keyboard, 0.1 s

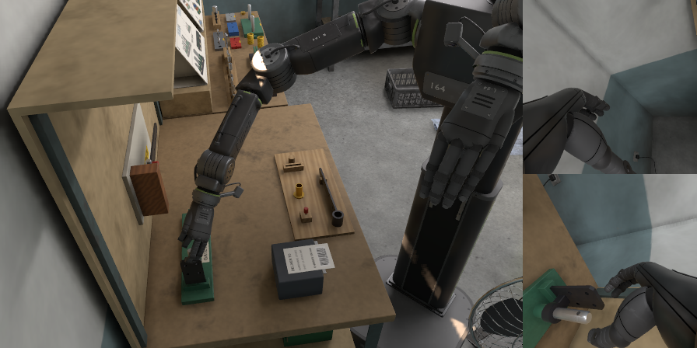R -200 793 633, -50 87 -3, 8 1 -100, 51, tips 12 7 104, 20 71 106, 6 72 106, -8 34 54, -18 33 48. L 218 367 403, 0 100 0, 66 0 75, 81, tips 13 10 103, 18 -89 104, 3 -90 105, -11 -90 102, -24 -88 86. Base. Camera 941, -3 67 74, 100 4 0

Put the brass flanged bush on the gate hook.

R> d13 w14 k1 e4 l1
